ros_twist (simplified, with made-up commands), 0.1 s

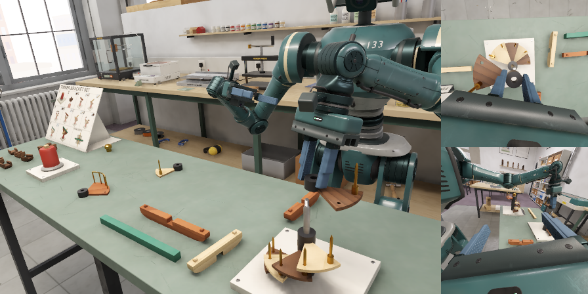R 325 -194 275, 17 98 -7, 92 -13 36, 110. L 644 119 223, 28 -10 -96, -29 -96 2, 32. Base. Camera 1152 349 498, -70 -62 -35, -63 77 -8

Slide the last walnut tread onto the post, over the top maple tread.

right_twist: {linear: {x: 0.000, y: 0.000, z: 0.000}, angular: {x: 0.00, y: 0.00, z: 0.00}}
right_gripper: {position: 0.110}
left_twist: {linear: {x: 0.045, y: -0.009, z: -0.054}, angular: {x: 0.03, y: 0.00, z: 0.02}}
left_gripper: {position: 0.021}
cmd_vel: {linear: {x: 0.000, y: 0.000}, angular: {z: 0.00}}
